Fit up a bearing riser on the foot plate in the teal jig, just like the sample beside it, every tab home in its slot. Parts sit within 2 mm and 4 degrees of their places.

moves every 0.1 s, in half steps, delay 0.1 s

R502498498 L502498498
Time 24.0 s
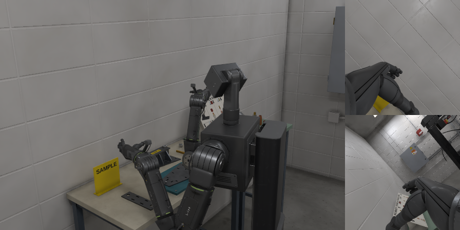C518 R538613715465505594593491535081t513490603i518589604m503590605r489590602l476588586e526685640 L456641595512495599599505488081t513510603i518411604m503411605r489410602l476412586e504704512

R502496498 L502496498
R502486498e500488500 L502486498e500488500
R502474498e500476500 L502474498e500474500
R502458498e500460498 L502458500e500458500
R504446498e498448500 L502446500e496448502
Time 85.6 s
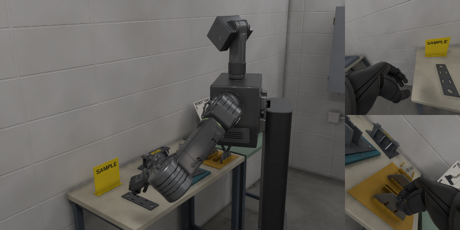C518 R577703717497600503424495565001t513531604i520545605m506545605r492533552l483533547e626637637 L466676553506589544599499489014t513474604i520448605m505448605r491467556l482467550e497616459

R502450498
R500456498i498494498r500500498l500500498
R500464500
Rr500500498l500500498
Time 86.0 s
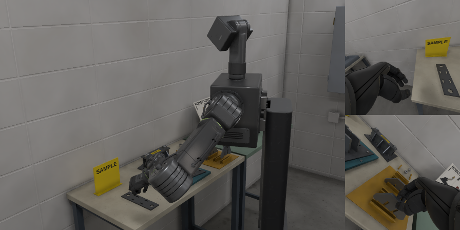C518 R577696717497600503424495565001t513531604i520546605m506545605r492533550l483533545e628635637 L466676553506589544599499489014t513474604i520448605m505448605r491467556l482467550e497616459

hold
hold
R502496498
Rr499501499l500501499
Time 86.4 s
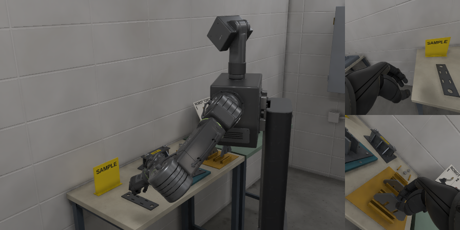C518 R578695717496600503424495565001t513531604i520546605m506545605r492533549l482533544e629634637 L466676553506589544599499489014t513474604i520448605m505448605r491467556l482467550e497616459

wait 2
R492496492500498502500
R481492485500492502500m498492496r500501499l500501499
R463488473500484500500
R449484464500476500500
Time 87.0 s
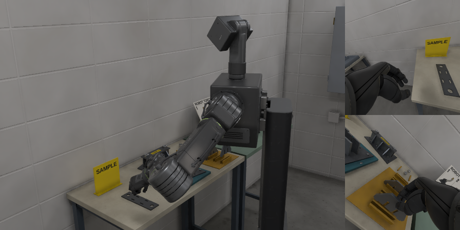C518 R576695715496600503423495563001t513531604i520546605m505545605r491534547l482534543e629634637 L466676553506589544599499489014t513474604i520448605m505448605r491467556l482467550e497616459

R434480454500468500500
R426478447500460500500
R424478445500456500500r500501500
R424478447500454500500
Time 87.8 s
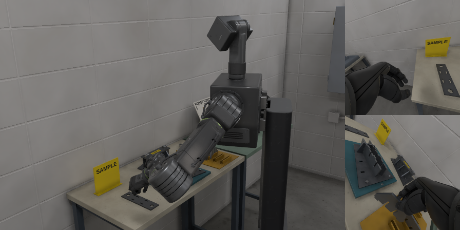C518 R553689700496600502403496523001t513531604i520546605m505545605r492536547l482535543e628632644 L466676553506589544599499489014t513474604i520448605m505448605r491467556l482467550e497616459

R438480456498452500500
R438480456498452500500
R438480456500452500500
R438480458500452500500
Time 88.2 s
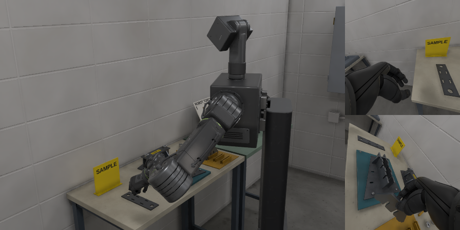C518 R543686693496600500400496496001t513531604i520546605m505545605r492536547l482535543e624630652 L466676553506589544599499489014t513474604i520448605m505448605r491467556l482467550e497616459

R438482456500452500500
R438482456500452500500
R438480456500452502500
R438480454500452500500
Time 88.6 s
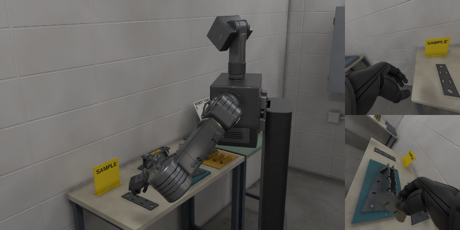C518 R532684686496600499405496470001t513531604i520546605m505545605r492536547l482535543e618630661 L466676553506589544599499489014t513474604i520448605m505448605r491467556l482467550e497616459

R434478452498452500500
R430478451498452500500
R426480449500454500500
R424482447500454502500
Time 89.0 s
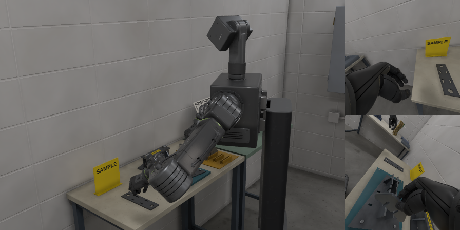C518 R521681678497600498417496445001t513531604i520546605m505545605r492536547l482535543e607628670 L466676553506589544599499489014t513474604i520448605m505448605r491467556l482467550e497616459

R428492449500458502500
R434504452500464502500
R453522464500472500500
R469534475500480500500
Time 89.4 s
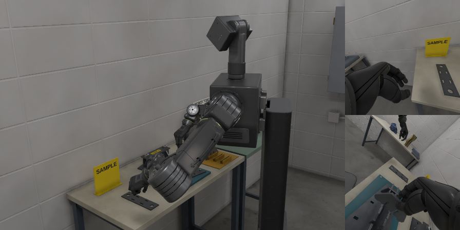C518 R509681670497600497432496427001t513531604i520546605m505545605r492536547l482535543e595630676 L466676553506589544599499489014t513474604i520448605m505448605r491467556l482467550e497616459

R485534487
R494526494500494502500
Rt500513495i499494498m500493497r500501500
R502506498
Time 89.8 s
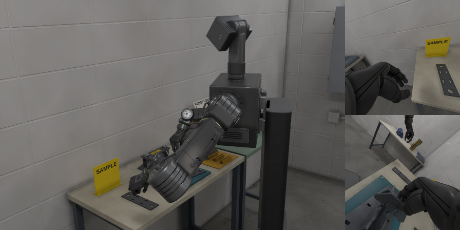C518 R506686668498600497437496422001t513531604i520546605m505545605r492536547l482535543e591633675 L466676553506589544599499489014t513474604i520448605m505448605r491467556l482467550e497616459

R502500498
hold
hold
hold
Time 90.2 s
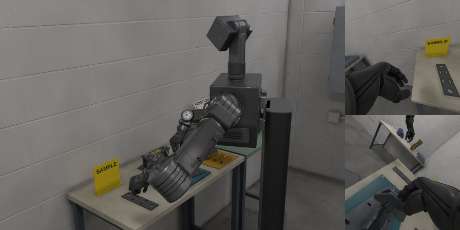C518 R506687668497600497437496422001t513531604i520546606m505545606r492536547l482535543e591633675 L466676553506589544599499489014t513474604i520448605m505448605r491467556l482467550e497616459

hold
hold
R504496498
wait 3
R502500496498496502500
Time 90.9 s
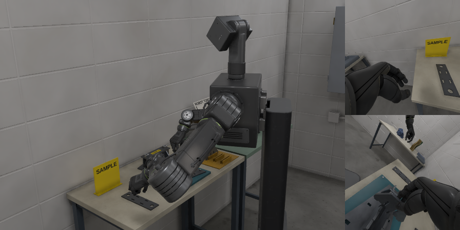C518 R507687668497600497437496422001t513531604i520546606m505545606r492536547l482535543e592633675 L466676553506589544599499489014t513474604i520448605m505448605r491467556l482467550e497616459

R502504496496492504500
R502508496
R502510498
R502512498
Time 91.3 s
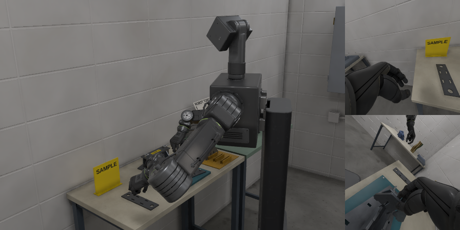C518 R507688668496600495440494420001t513531604i520546606m505545606r492536547l482535543e591634674 L466676553506589544599499489014t513474604i520448605m505448605r491467556l482467550e497616459

R502514498
R502520498
R502524498
R502524498
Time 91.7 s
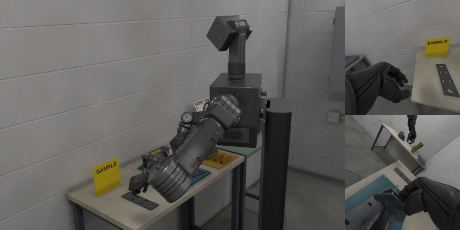C518 R507691668496600495440493420001t513531604i520546606m505545606r492536547l482535543e591635673 L466676553506589544599499489014t513474604i520448605m505448605r491467556l482467550e497616459

R502518498
R502512500t499513495m499492495
hold
hold
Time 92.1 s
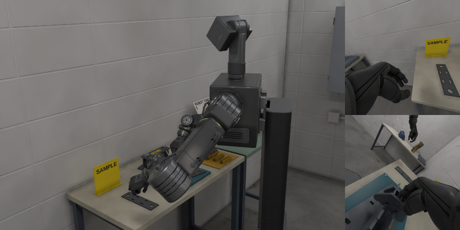C518 R507694668496600495440493420001t513531604i520546606m504545605r492536547l482535543e590636672 L466676553506589544599499489014t513474604i520448605m505448605r491467556l482467550e497616459

R502498498
hold
hold
R502500498500498498500
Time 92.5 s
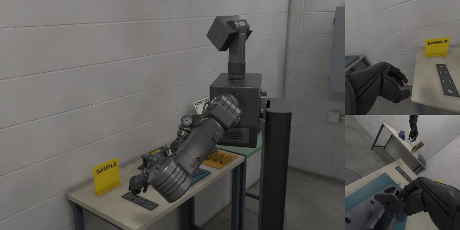C518 R507695668496600495440493420001t512531604i520546605m504545605r492536547l482535543e590636672 L466676553506589544599499489014t513474604i520448605m505448605r491467556l482467550e497616459

R502504498
R502508498
R500510498
R502512498
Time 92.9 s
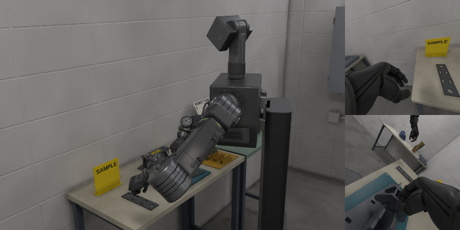C518 R507696668497600495441494420001t512531604i520546605m504545605r492536547l482535543e589637672 L466676553506589544599499489014t513474604i520448605m505448605r491467556l482467550e497616459

R502514498
R502518498
R502522498
R502522500
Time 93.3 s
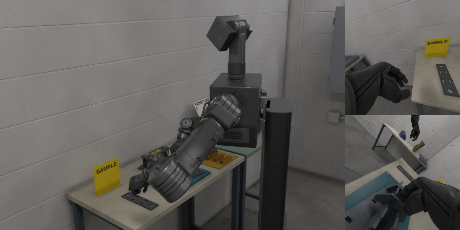C518 R507699668497600495441494420001t512531604i520546605m504545605r492536547l482535543e588638671 L466676553506589544599499489014t513474604i520448605m505448605r491467556l482467550e497616459

R502520500
R502516498
R502512498
R502510498
